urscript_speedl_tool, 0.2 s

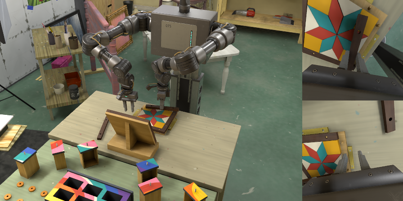R -125 1060 1510, 6 100 -1, -96 6 27, 33. L 72 1061 1551, 0 100 0, 18 0 98, 22. Base. Camera 1948, 0 55 84, 100 -1 0

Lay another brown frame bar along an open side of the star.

speedl(in_tool([0.231, 0.202, -0.009, -0.10, 0.00, -0.25]), a=5) # right
rq_move(180) # right
speedl(in_tool([0.106, 0.122, 0.020, 0.00, 0.03, 0.65]), a=5) # left
rq_move(219) # left
set_base([0.000, 0.000, 0.00])
